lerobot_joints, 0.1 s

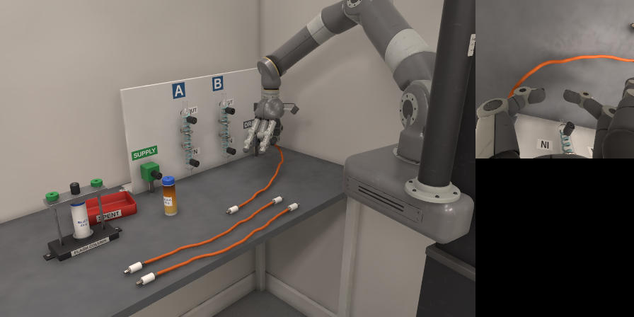R joints 23 53 32 80 -45 67 -124, 693 -14 102, -5 5 -100, -49 87 7, 30, tips 0 -28 157, 30 125 157, 0 25 160, -30 125 157. Torso joints 783. Base. Camera -454 780 581, 81 -47 -35, -50 -86 -2
{"j1.pos": 22.8, "j2.pos": 53.3, "j3.pos": 32.3, "j4.pos": 80.3, "j5.pos": -45.3, "j6.pos": 67.2, "j7.pos": -123.7, "grip.pos": 20, "thumb_x.pos": 0.0, "thumb_y.pos": -28.1, "thumb_z.pos": 157.5, "index_x.pos": 30.3, "index_y.pos": 124.9, "index_z.pos": 156.7, "middle_x.pos": 0.0, "middle_y.pos": 25.2, "middle_z.pos": 160.5, "ring_x.pos": -30.3, "ring_y.pos": 125.1, "ring_z.pos": 156.7, "t1.pos": 783.0, "forward.pos": 0.0, "left.pos": 0.0, "turn_left.pos": 0.0}

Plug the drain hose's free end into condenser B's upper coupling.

{"j1.pos": 24.0, "j2.pos": 49.9, "j3.pos": 36.6, "j4.pos": 89.3, "j5.pos": -46.3, "j6.pos": 62.1, "j7.pos": -127.9, "grip.pos": 20, "thumb_x.pos": 0.0, "thumb_y.pos": -27.9, "thumb_z.pos": 157.6, "index_x.pos": 30.3, "index_y.pos": 124.2, "index_z.pos": 156.9, "middle_x.pos": 0.0, "middle_y.pos": 25.8, "middle_z.pos": 160.0, "ring_x.pos": -30.3, "ring_y.pos": 125.1, "ring_z.pos": 157.0, "t1.pos": 783.4, "forward.pos": 0.0, "left.pos": 0.0, "turn_left.pos": 0.0}
